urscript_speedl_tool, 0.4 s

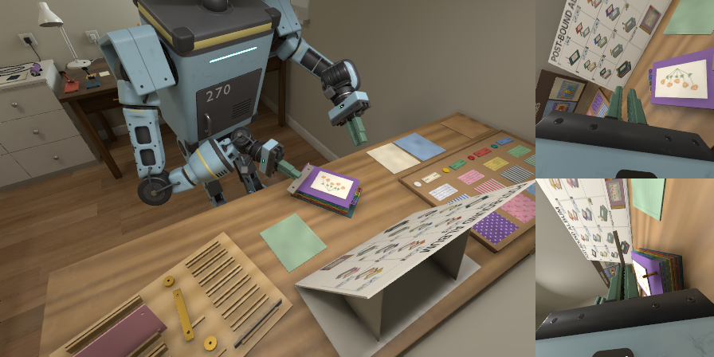R 68 510 548, 78 21 -59, -16 98 13, 3. L 245 417 588, 24 54 -81, -51 78 37, 10. Base. Camera 600, -2 69 73, 100 3 0

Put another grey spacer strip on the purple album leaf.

speedl(in_tool([-0.122, 0.059, -0.045, 0.44, -0.20, -0.03]), a=5) # right
rq_move(254) # right
speedl(in_tool([0.000, 0.000, 0.000, 0.00, 0.00, 0.00]), a=5) # left
rq_move(231) # left
set_base([0.000, 0.000, 0.000])
